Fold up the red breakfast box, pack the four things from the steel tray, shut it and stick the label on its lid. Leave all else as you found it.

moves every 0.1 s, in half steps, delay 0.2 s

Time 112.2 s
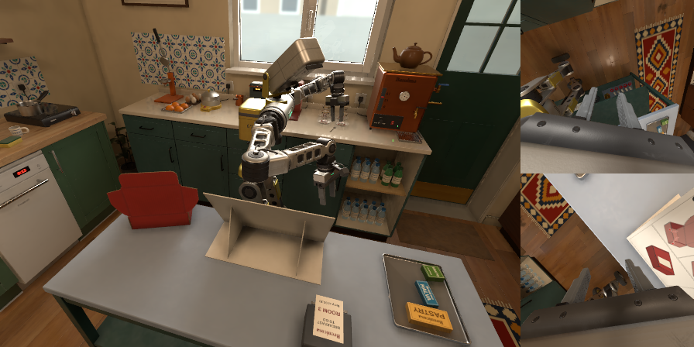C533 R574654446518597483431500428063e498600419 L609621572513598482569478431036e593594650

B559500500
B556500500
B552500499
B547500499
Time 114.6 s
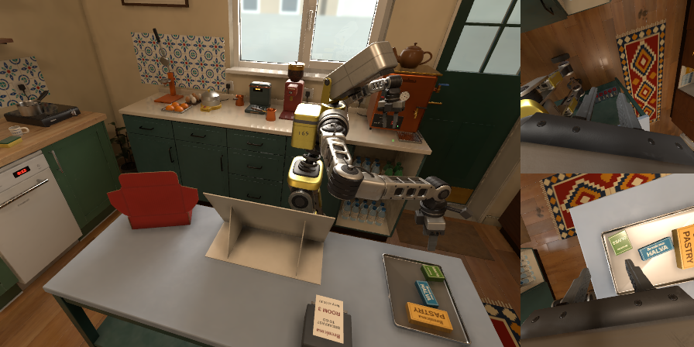C533 R649664399525597494474501404063e562601402 L668621555513597482569478431036e656594632

R509526471498486499500
hold
hold
hold
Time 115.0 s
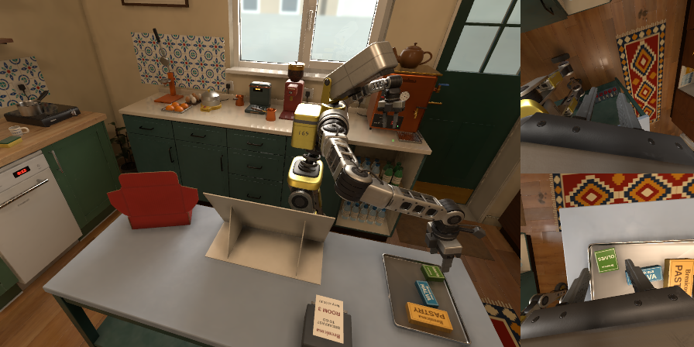C533 R653671389527596498491500400063e568602401 L668621555513597482569478431036e656594632

hold
hold
hold
R497500500
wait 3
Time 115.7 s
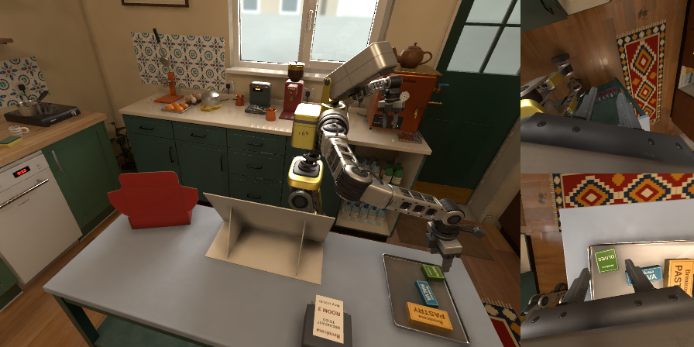C533 R652671389527596497491500400063e568602401 L668621555513597482569478431036e656594632

R503542505
R508582509
R508580506e533508498
R507552501
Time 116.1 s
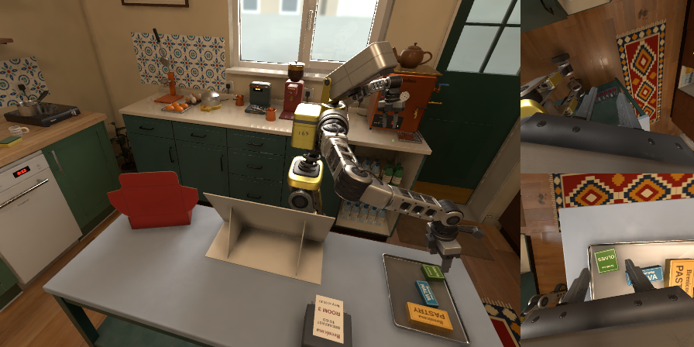C533 R653674390527596497491500400063e569603401 L668621555513597482569478431036e656594632

R504526498
R500514500500500500484
R500506500
hold
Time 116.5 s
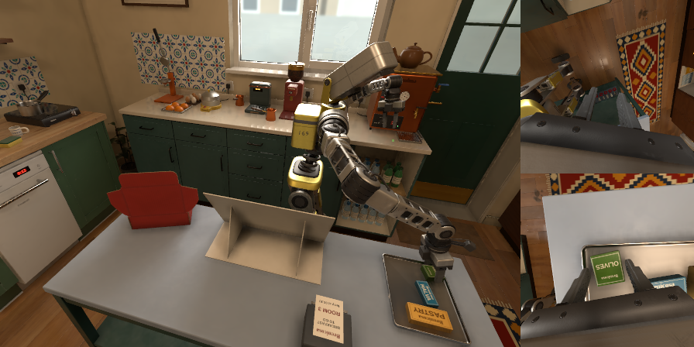C533 R654687390527596497491500400063e574604401 L668621555513597482569478431036e656594632

hold
R499492502
R495446503
R491396508501506498500
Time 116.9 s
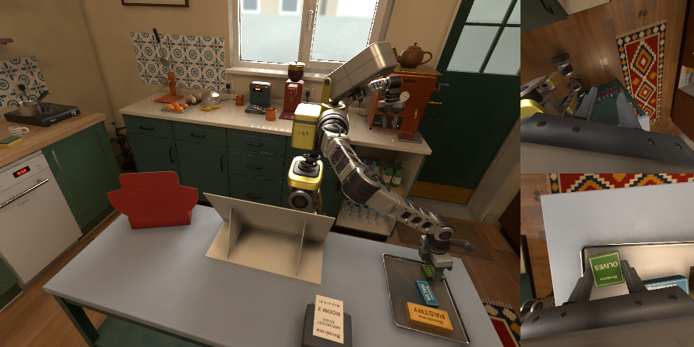C533 R654688390527596497491500400049e575605401 L668621555513597482569478431036e656594632

R481384529500530500500
R471400554500554503500
R466430570502572501500
R462456578502580501500
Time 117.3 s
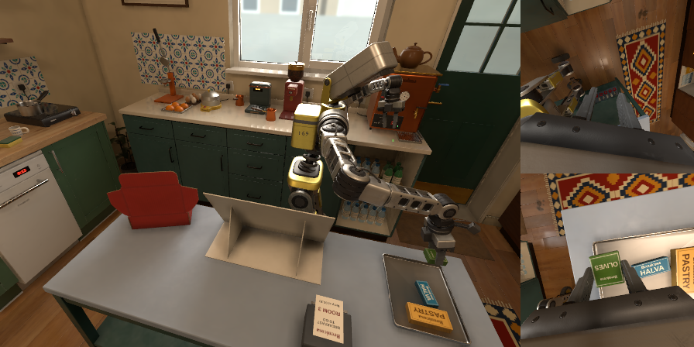C533 R651668395526596494476500403049e567602401 L668621555513597482569478431036e656594632

R457470584503586503500
R452476590503590503500
R449480593502590504500
R447482593502590504500e547488500
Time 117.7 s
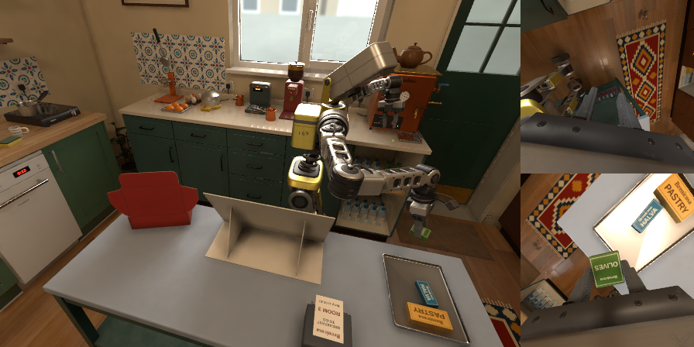C533 R642658412518597481424501435049e563601401 L668621555513598482569478431036e656594632

R459486572500572503500e543484499
R479492535502536501500
hold
R499502502502500501500
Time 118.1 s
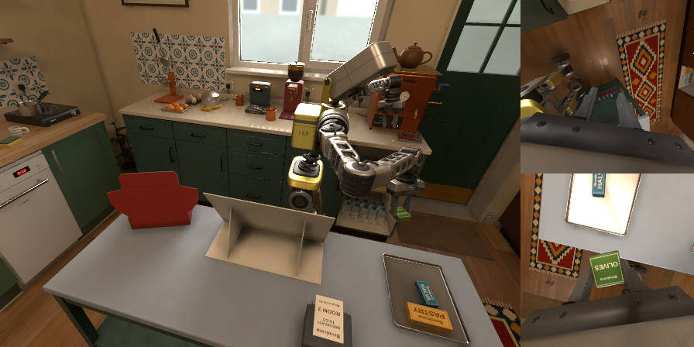C533 R632654429504597475401501485049e570598401 L668621555513597482569478431036e656594632

hold
B498500500
B495500500
B490500500
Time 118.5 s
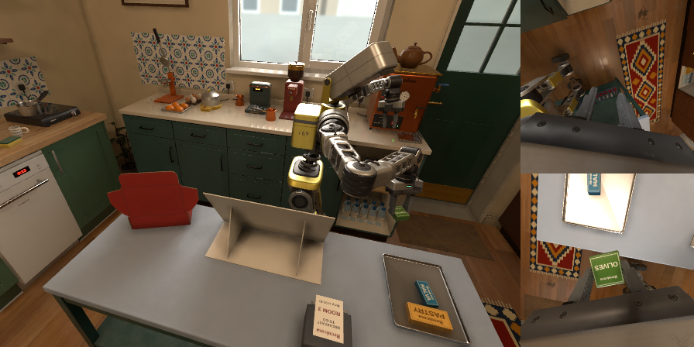C533 R632654429503597476401500487049e571598401 L668621555513597482569478431036e656594632

B484500500
B478500500
B472500500
B467500500
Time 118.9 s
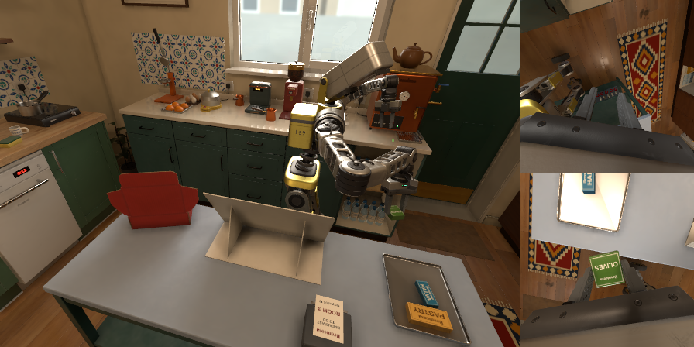C533 R627654431503597476401500487049e567598402 L663621557513598482569478431036e652594633

B463500501
B458500501
B453500500
B449500500
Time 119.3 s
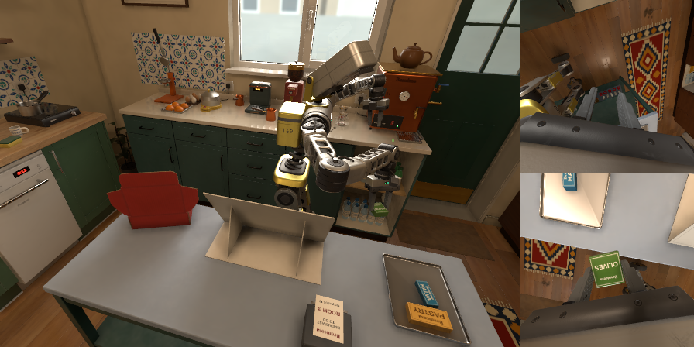C533 R613654435503597476401500486049e554598406 L649621561513598482569478431036e639594637

B446500500
B442500501
B438500501
B436500501
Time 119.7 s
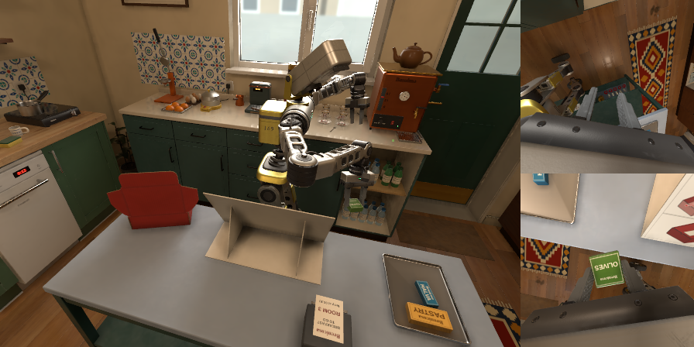C533 R591654441503597476401500486049e533598412 L627621567513598482569478431036e617594643

B433500500
B431500500
B429500500
B428500501
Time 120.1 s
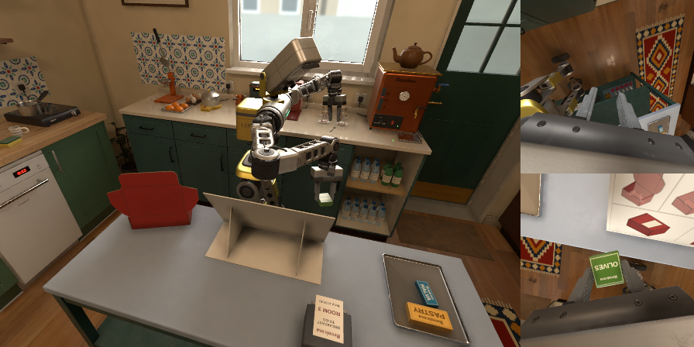C533 R563654449503597476401500486049e506598419 L599621575513598482569478431036e590594651

B427500501
B427500501
B427500500
B427500500
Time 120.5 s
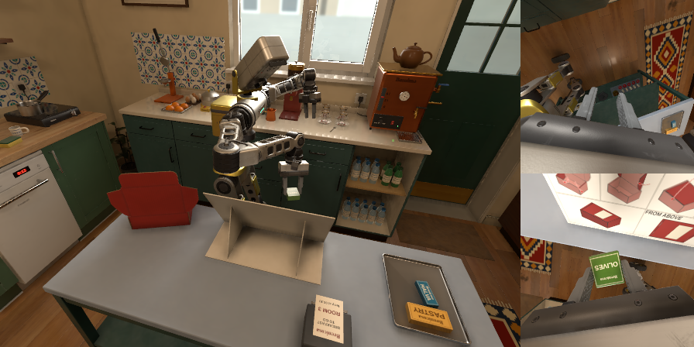C533 R532654457503597476401500486049e475598428 L568621584513597482569478432036e559594659

B428500500
B429500501
B431500501
B433500501
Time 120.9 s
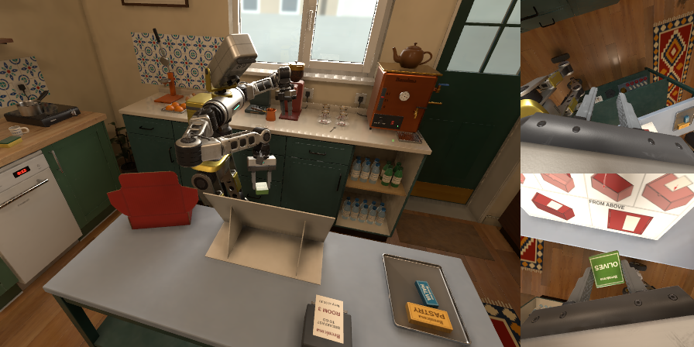C533 R501654466504597476401500486049e444598436 L537621592513597482570478432036e528594668

B436500500
B439500500
R501500498 B442500500
B445500501
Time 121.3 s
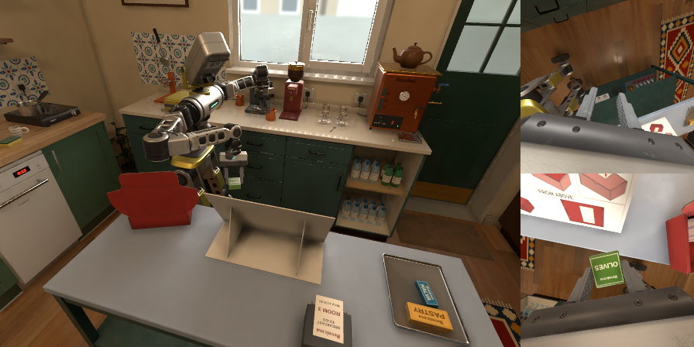C533 R473654474504597476401500486049e416598444 L509621600513597482570478432036e499594676

B449500501
B453500500
B458500500
B463500500
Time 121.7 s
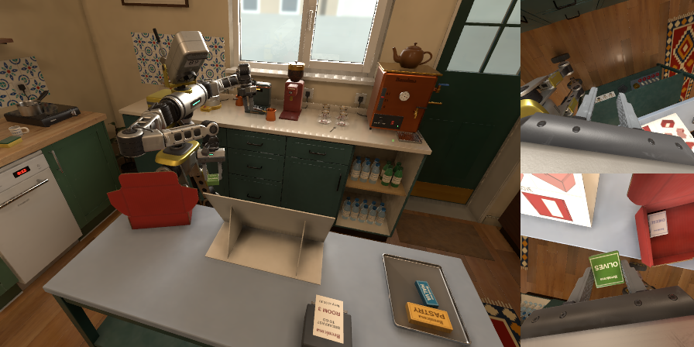C533 R451654480504597476401500486049e393598450 L486621607513597482570478432036e475594683

B467500500
B472500500
B478500501
B484500501
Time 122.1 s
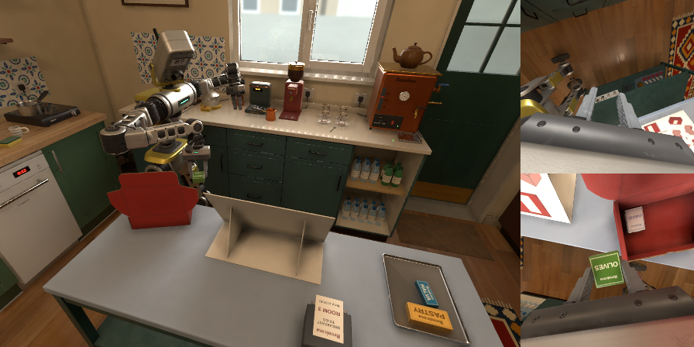C533 R435654484504597476401500486049e376598455 L470621611513597482570478432036e459594687

B489500500
B494500500
hold
hold
